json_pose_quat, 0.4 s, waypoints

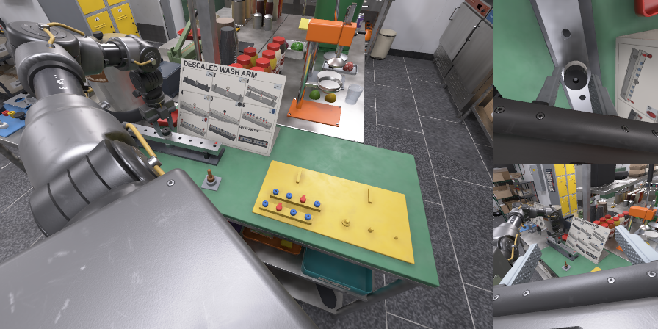R 325 11 581, 20 97 -10, 97 -19 15, 110. L 281 755 91, 1 0 -100, 99 10 0, 41. Base. Head 50 49. Camera 100 60 631, 42 50 -75, 76 -64 0
{"right": {"position": [0.325, 0.011, 0.581], "rotation": [0.383, -0.540, -0.510, -0.549], "gripper": 0.110}, "left": {"position": [0.281, 0.755, 0.091], "rotation": [0.003, 0.669, 0.743, 0.001], "gripper": 0.041}, "base": [0.000, 0.000, 0.000], "head": [0.870, 0.852]}

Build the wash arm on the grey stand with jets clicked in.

{"left": {"position": [0.281, 0.755, 0.090], "rotation": [0.000, 0.272, 0.962, 0.002]}}
